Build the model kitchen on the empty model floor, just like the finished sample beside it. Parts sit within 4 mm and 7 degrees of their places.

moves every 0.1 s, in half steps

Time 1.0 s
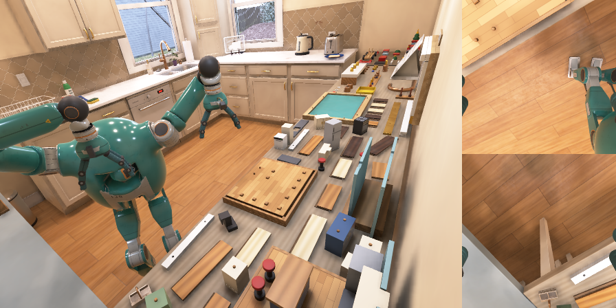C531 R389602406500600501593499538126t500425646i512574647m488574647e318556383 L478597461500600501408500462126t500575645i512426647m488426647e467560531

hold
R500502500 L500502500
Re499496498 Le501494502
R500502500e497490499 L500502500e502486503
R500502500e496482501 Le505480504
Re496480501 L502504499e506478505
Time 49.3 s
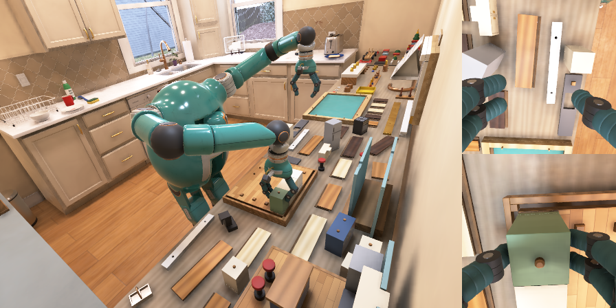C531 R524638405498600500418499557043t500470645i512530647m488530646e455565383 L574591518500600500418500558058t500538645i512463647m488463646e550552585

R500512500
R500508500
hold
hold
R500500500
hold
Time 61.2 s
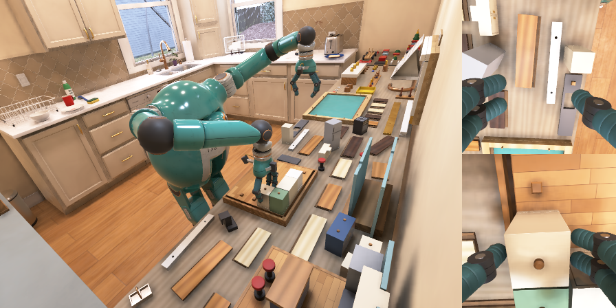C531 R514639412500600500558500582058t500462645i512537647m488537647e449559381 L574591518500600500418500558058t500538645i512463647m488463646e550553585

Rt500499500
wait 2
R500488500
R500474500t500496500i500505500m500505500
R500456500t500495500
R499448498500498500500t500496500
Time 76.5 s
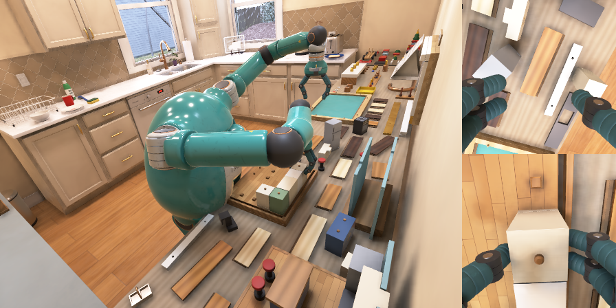C531 R550638441499600499582500442043t500470645i512530646m488530646e523573371 L582591505500600500405500532058t500538645i512463647m488463646e538552563

Rt500499500i500501500m500501500
Rt500498500i500502500m500502500
Rt500497500i500503500m500503500
Rt500496500i500504500m500504500
Rt500494500i500505500m500506500
hold
Ri500503500
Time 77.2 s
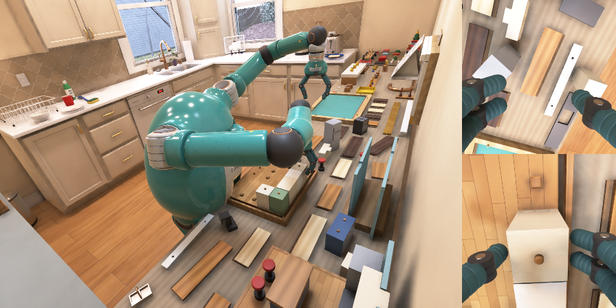C531 R550638441499600499582500442058t500462645i512536646m488537646e523573371 L582591505500600500405500532058t500538645i512463647m488463646e538552563

hold
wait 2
R500486500 L503500501500490500500t500505500i500495500m500495500
R499468498 L508500502500478500500
R496442488 L518502502500458500500t500504500
R491422472 L526506502500440500500
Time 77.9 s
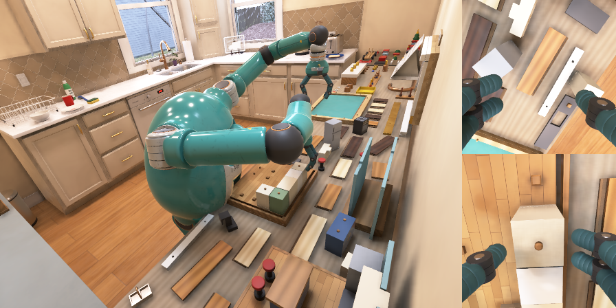C531 R549633440499600499582500442059t500462645i512537646m488537646e522569370 L583591505500600500402500520066t500542645i512459647m488459646e539553562

R484410445 L529512504500424500500
R479406420 L532516505500416500500
R474404399 L536522502500412500500
R469406385 L537528504500410500500e512504489
R467410382 L535534505500410500500e509502492
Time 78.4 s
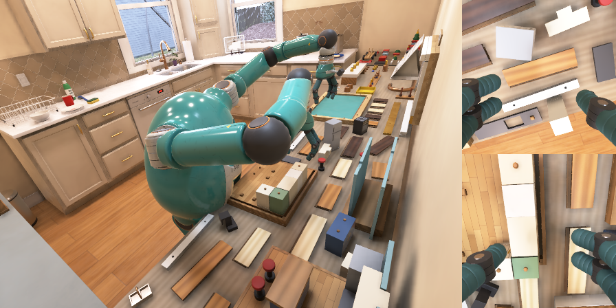C531 R543605417500600500582500442059t500462645i512537646m488538646e510556350 L593596506500600500419500441067t500543645i512458647m488458646e543554559

R467416382 L535536505500410500500
R467438382 L535540505500410500500
R469464381e412492429 L537542504500410500500
R470486382500500500500e410502436 L536536502500412500500
R471496379e407506443 L535528505502412499500
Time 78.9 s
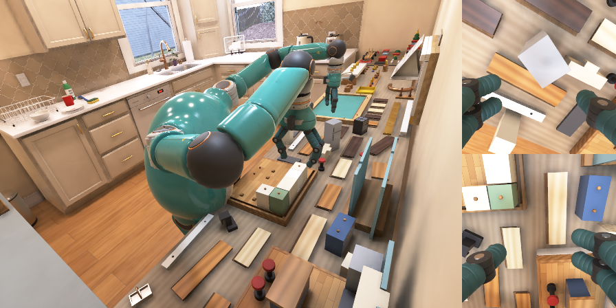C531 R534591385500600500582500442059t500462645i512537646m488538646e486552330 L603606507500600500491500400067t500543645i512458647m488458646e547557556

R468498379e407510450 L532524505502418499500
R469500381e411512459 L527522503500430500500
R470500382e414508470 L518512502499452498500
R470500382 L511506502499470498500
R472500396 L506504501500486500500
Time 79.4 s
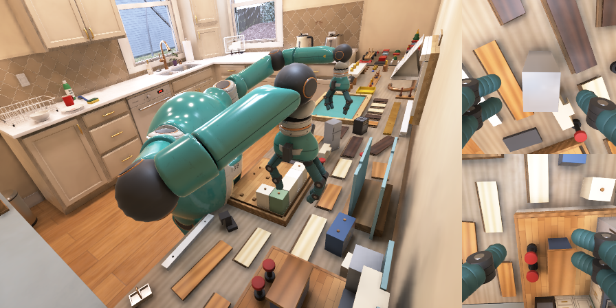C531 R526591352500600501582500442059t500462645i512537646m488538646e461554320 L609611508500600500545500411067t500543645i512458647m488458646e549558553

R477502409
R485500435
R490500461
R496500483
hold
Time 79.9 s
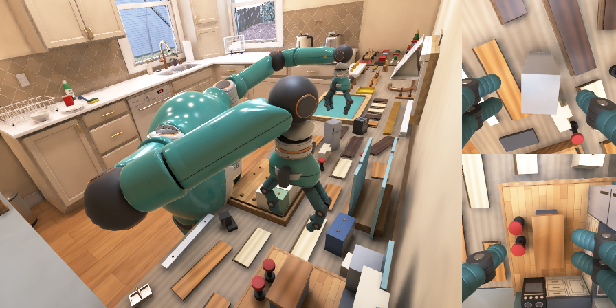C531 R522591336500600500582500442059t500462645i512537646m488538646e452555318 L609611508500600500547500412067t500543645i512458647m488458646e549558553

hold
hold
hold
L491506494
L482516488
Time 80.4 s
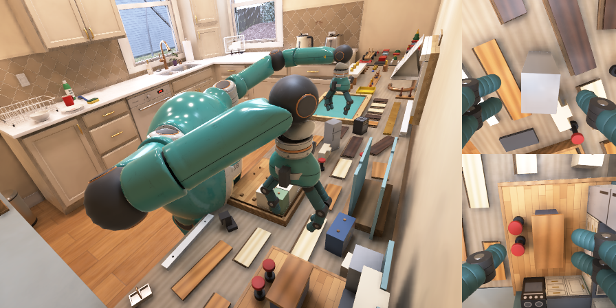C531 R522591336500600500582500442059t500462645i512537646m488538646e452555318 L608612507500600500547500412067t500543645i512458647m488458646e549558553

L477536484
L478554486500498500500
R500500500 L487564492
L496564498t500496500i500504500m500504500
L500550500t500495500i500505500m500505500
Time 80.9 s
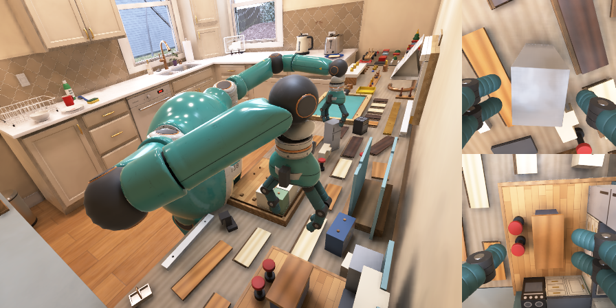C531 R522591336500600500582500442059t500462645i512537646m488538646e452555318 L604626504500600500547500412067t500542645i512458647m488458646e549562555

L500530500t500495500
L499512498t500495500i500505500m500505500
Lt500495500m500504500
L500500500t500498500
Lt500495499i500504499m500504499
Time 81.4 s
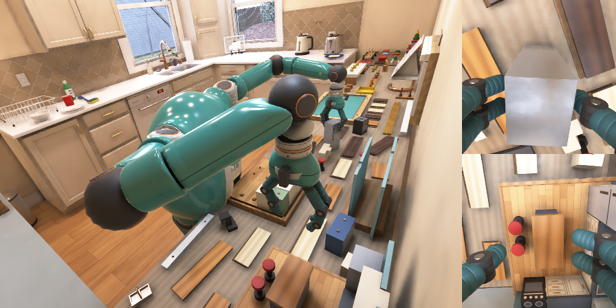C531 R522591336500600500582500442059t500462645i512537646m488538646e452555318 L604630504500600500547500412054t500536645i512464647m488465646e549564555

Lt500497500i500503500m500503500
Lt500495500i500505500m500505500
Lt500496500i500504500
Lt500499500i500501500m500501500
Lt500492498i500506499m500505499
Lt500484496i500512498m500511498
Lt500480494i500514497m500514497
Lt500483495
Lm500514497
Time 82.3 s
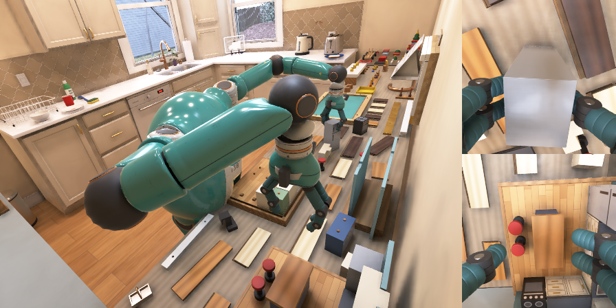C531 R522591336500600500582500442059t500462645i512537646m488538646e452555318 L604630504500600500547500412043t500530645i512470646m488470646e549564555

Lt500485496m500513497
Lt500486497i500512498m500512498
Lt500487497i500511498m500511498
L500498500i500510498m500510498
L500486500t500487497
L500468500t500488497i500509498m500509498
L500442500
L499424498500502500500
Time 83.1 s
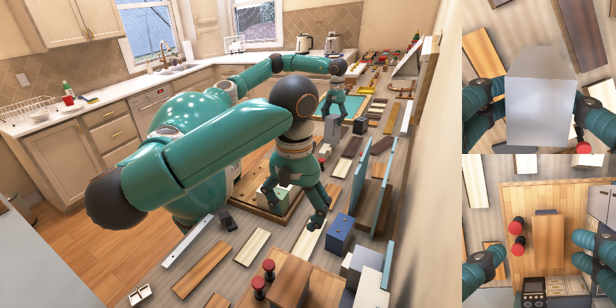C531 R522591336500600500582500442059t500462645i512537646m488538646e452555318 L604621504500600500547500412043t500530645i512470647m488470646e549562555

L494428492500510500500t500489497i500508498m500508498
L487446485500520500500
L477472474500540500500e499484496
L467488462500560500500
L454498451500574500500
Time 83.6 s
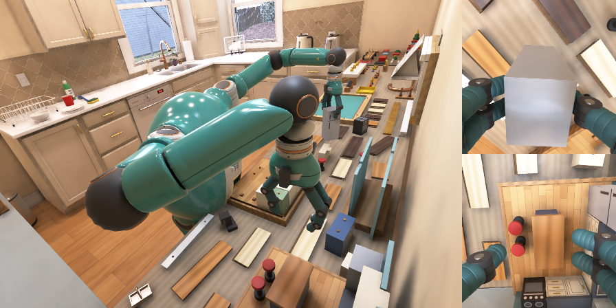C531 R522591336500600500582500442059t500462645i512537646m488538646e453556318 L598611497500600500512500401043t500530645i512470646m488470646e548557554

L450498445500582500500
L449500443500588500500
L449500443500588500500
L450500442500588500500e514496478
L450500442501586502500e515496475
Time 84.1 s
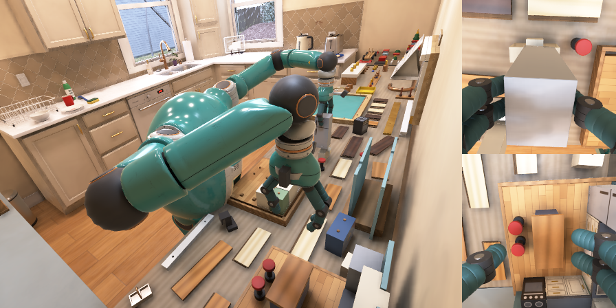C531 R522591336500600500582500442059t500462645i512537646m488538646e452555318 L584611482500600500435500424043t500530645i512470646m488470646e551557551

L449498443500588500500e517500471
L449498443500588500500e518502470
L449502443501586502500e522504465
L449500443498588501500e522504461
L449498443498588501500e520504459
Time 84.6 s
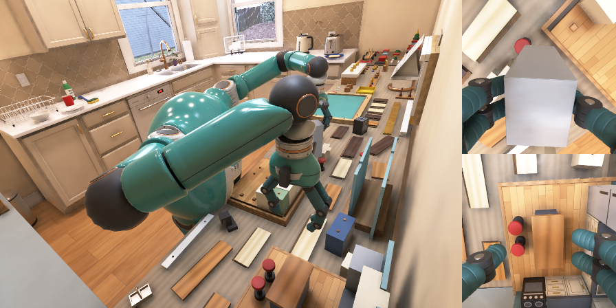C531 R522591336500600500582500442059t500462645i512537646m488538646e452555318 L570611467500600500400500497043t500530645i512470646m488470646e556558542

L449502443500586500500e522506454
L455512449500578500500e521510456
L462522456498568501500e518514459
L472524470498548501500t500488497i500509498m500510498
L483514482500530500500
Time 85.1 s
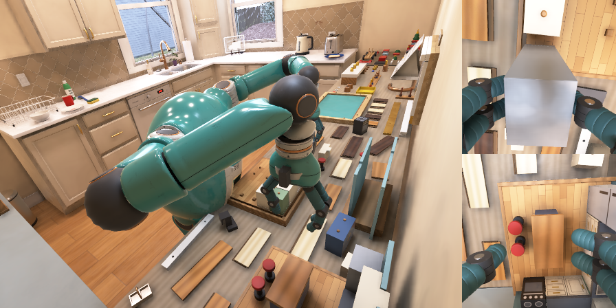C531 R522591336500600500582500442059t500462645i512537646m488538646e452555318 L559615455500600500416500555043t500530645i512470646m488470646e561561531

L493510493
L498502497500502500500
hold
L500498500
hold
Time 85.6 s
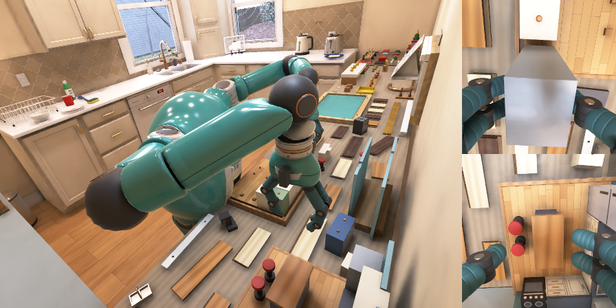C531 R522591336500600500582500442059t500462645i512537646m488538646e452555318 L559616455500600500418500558043t500530645i512470646m488470646e562562529

L499502498
L498504494
L497506492
L497506492
L497506495
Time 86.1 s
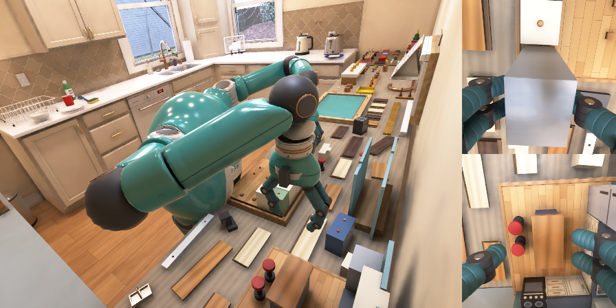C531 R522591336500600500582500442059t500462645i512537646m488538646e452555318 L558618453500600500418500558043t500530645i512470646m488470646e562562528

L497504495
L497504492
L497506492
L499508496
L499510498
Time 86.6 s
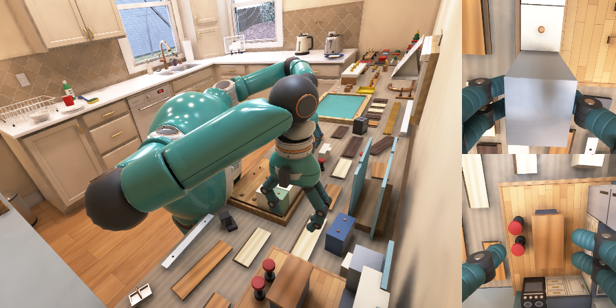C531 R522591336500600500582500442059t500462645i512537646m488538646e452555318 L557620452500600500418500558043t500530645i512470646m488470646e563563526

L500510500
L500510500
L500510500
L498510501
L500508500
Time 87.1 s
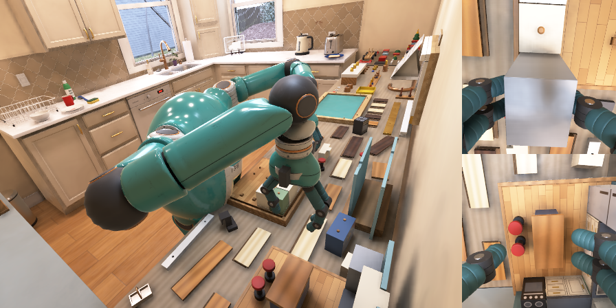C531 R522591336500600500582500442059t500462645i512537646m488538646e452555318 L557623452500600500418500558043t500530645i512470646m488470646e563565527

hold
L500502500
hold
Lm500509498
Lt500493500i500505500m500505500
Lt500506503i500492503m500492503
Lt500528505i500472504m500474504
L500504500t500540501i500467502m500460500
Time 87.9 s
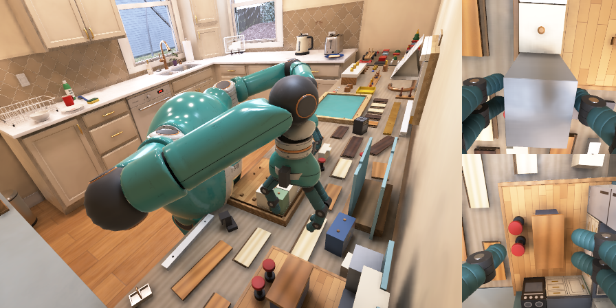C531 R522591336500600500582500442059t500462645i512537646m488538646e452555318 L557623452500600500418500558072t500544650i512455651m488456650e563565527

Lt500538497i500464497m500465498
Lt500521496
Lt500510497m500490498
Lt500504499m500496499
Rt500498500i500502500m500502500 Lt500503498
